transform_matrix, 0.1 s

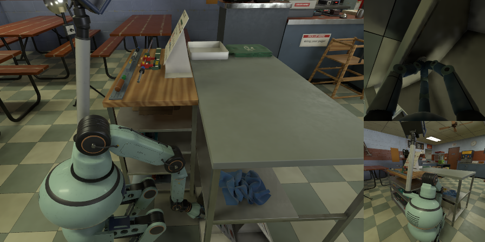R 482 -28 111, 72 -13 -68, 67 -12 73, 0, tips 0 -6 145, 6 5 147, -8 4 147. Base. Camera 118 -684 1332, 25 79 -56, 95 -31 0
matrix: 0.181 0.669 0.721 0.482 0.983 -0.124 -0.132 -0.028 0.002 0.733 -0.680 0.111; gripper: 0.000; thumb: 0.000 -0.006 0.145; index: 0.006 0.005 0.147; middle: -0.008 0.004 0.147
base: 0.000 0.000 0.000

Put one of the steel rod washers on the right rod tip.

matrix: 0.182 0.668 0.721 0.478 0.983 -0.125 -0.132 -0.028 0.002 0.733 -0.680 0.111; thumb: 0.000 -0.004 0.144; index: 0.001 0.002 0.144; middle: -0.003 0.002 0.144
